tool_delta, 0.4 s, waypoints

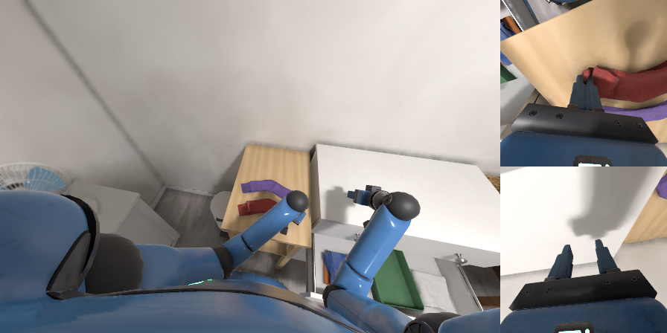R 430 597 324, 12 81 57, -98 0 21, 44. L 176 738 285, 8 99 12, -76 -2 64, 5. Base. Head 11 52. Camera 1054, 0 78 62, 100 0 0

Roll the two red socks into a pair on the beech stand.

R500500500 L498513480526499499501 B500500500
